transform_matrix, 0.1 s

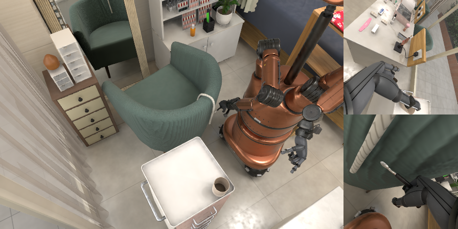R 258 -183 551, -6 1 -100, 8 -100 -1, 0, tips 12 30 105, 19 38 44, 4 37 42, -10 36 44. L 438 387 1049, 98 4 -20, 17 -71 68, 61, tips 13 11 103, 13 -89 104, 5 -36 62, -8 -34 56. Camera 1000 491 1971, -25 -49 -84, -87 49 -3
right matrix: 0.995 0.082 -0.061 0.258 0.083 -0.997 0.007 -0.183 -0.061 -0.012 -0.998 0.551; gripper: 0.000; thumb: 0.012 0.030 0.105; index: 0.019 0.038 0.044; middle: 0.004 0.037 0.042; ring: -0.010 0.036 0.044
left matrix: 0.118 0.170 0.978 0.438 0.702 -0.711 0.039 0.387 0.702 0.682 -0.203 1.049; gripper: 0.061; thumb: 0.013 0.011 0.103; index: 0.013 -0.089 0.104; middle: 0.005 -0.036 0.062; ring: -0.008 -0.034 0.056

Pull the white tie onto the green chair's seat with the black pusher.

right matrix: 0.994 0.091 -0.061 0.257 0.092 -0.996 0.006 -0.184 -0.061 -0.012 -0.998 0.552; thumb: 0.012 0.031 0.105; index: 0.019 0.039 0.044; middle: 0.004 0.038 0.042; ring: -0.010 0.037 0.043
left thumb: 0.013 0.011 0.104
